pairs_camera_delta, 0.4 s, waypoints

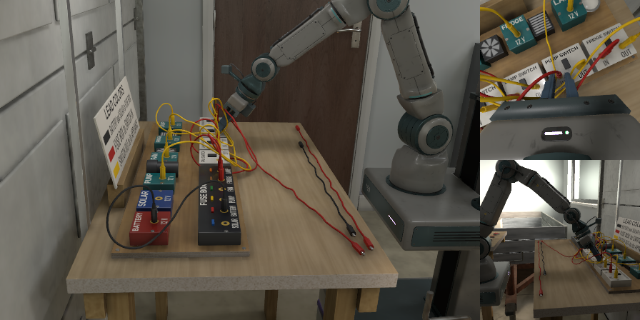R -56 -99 1415, -57 69 45, 29 -34 89, 18. Base. Camera 1266, 3 -93 -36

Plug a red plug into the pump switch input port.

position x=+0 y=-11 z=-5 rotation rx=+0.0 ry=+0.0 rz=+0.0 | base forward=+0 left=+0 turn_left=+0.0
